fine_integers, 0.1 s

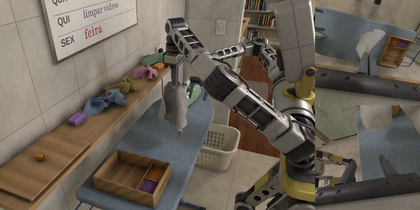R 430 -165 1057, 4 76 -65, 100 -5 0, 61. L 484 51 1227, 0 0 -100, 6 100 0, 2. Base. Camera 236 941 1653, 30 -81 -50, -94 -33 -2
43038,-16538,105744,-17585,-16639,-8132,6063,48393,5121,122653,-979,-31385,-43,230,0,0,0

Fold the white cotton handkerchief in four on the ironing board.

43037,-16545,105737,-17585,-16637,-8129,6063,48390,5117,122671,-947,-31390,-47,460,0,0,0
